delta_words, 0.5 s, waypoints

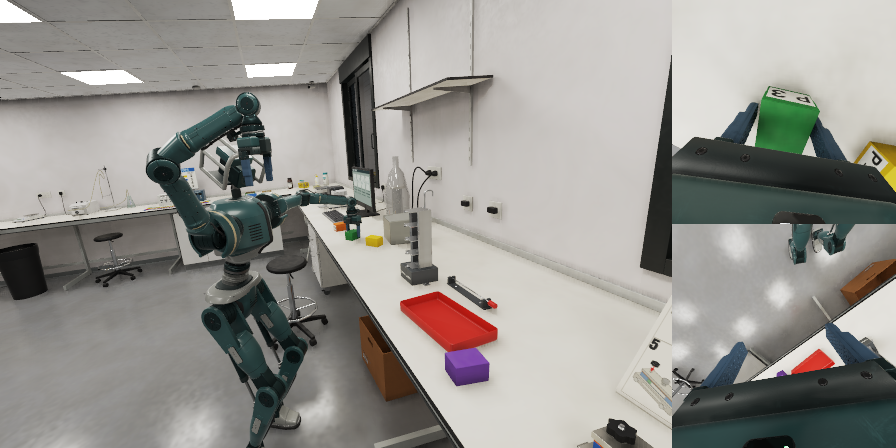R -233 71 928, 0 100 0, 27 0 96, 110. L 62 538 1878, 0 100 0, 73 0 -68, 70. Base. Camera 1463, -2 24 97, 100 9 0

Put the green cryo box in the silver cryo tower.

R right 0 L down 3 tipaway 0 close 26 B500500500
